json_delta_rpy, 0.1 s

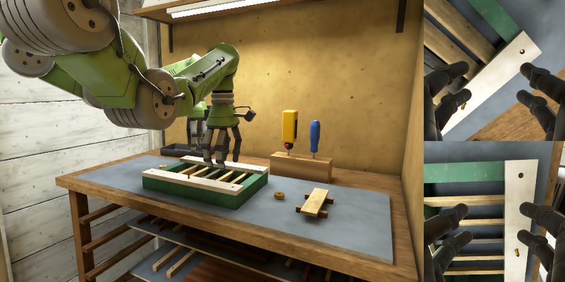R 428 -131 114, 0 -1 -100, -99 -14 0, 56, tips 18 -36 147, 18 36 147, -18 36 147, -18 -36 147. L 535 61 112, -1 1 -100, 61 79 0, 56, tips 18 36 147, 18 -36 147, -18 -36 147, -18 36 147. Base. Camera -146 -565 310, 76 62 -20, 63 -77 -1

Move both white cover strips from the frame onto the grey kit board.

{"right": {"position": {"x": -12.9, "y": 19.2, "z": 0.0}, "grip": 0.44}, "left": {"position": {"x": 6.0, "y": -19.9, "z": -0.6}, "rotation": {"roll": 0.1, "pitch": -0.2, "yaw": -10.4}}}
